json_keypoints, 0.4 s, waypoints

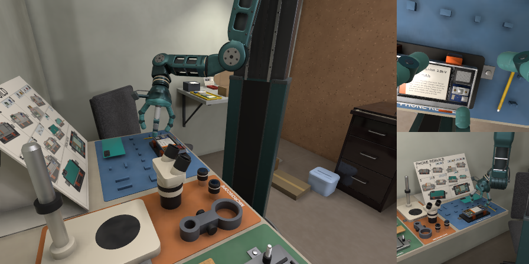R 234 -275 877, 16 -8 -98, -77 -63 -8, 83, tips 0 -49 153, 43 25 153, -43 25 153. Base. Camera 769 213 1160, -80 -46 -38, -50 86 2
{"arm": {"points": [214.1, -265.3, 994.5, 273.3, -242.7, 880.4, 194.1, -307.7, 872.7], "thumb": [0.0, -49.4, 152.7], "index": [43.2, 24.9, 152.7], "middle": [-43.0, 24.9, 152.8]}, "base": [0.0, 0.0, 0.000]}

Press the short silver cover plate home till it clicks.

{"arm": {"points": [217.2, -267.1, 992.6, 290.0, -258.1, 884.3, 201.3, -310.7, 870.3], "thumb": [0.0, -49.8, 152.4], "index": [43.7, 25.1, 152.7], "middle": [-43.2, 25.0, 152.9]}}
